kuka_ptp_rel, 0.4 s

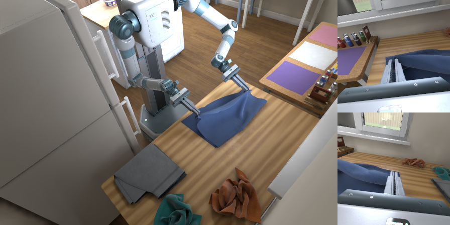R joints -11 -2 -6 125 -10 -39 6, 589 -194 903, 97 1 -26, 0 -100 0, 3. L joints 39 38 -75 112 -18 -70 84, 677 174 871, 91 0 -42, 0 -100 0, 10. Torso joints 774. Base. Camera 1140 -783 1882, -53 37 -76, 69 72 -12

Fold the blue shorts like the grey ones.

R: PTP_REL {A1 -6.27, A2 -0.77, A3 0.98, A4 -4.39, A5 -1.66, A6 12.05, A7 0.98}
R: GRIP(0.0)
L: PTP_REL {A1 -3.31, A2 -0.22, A3 -1.53, A4 -1.98, A5 -6.47, A6 1.20, A7 4.11}
L: GRIP(5.7)
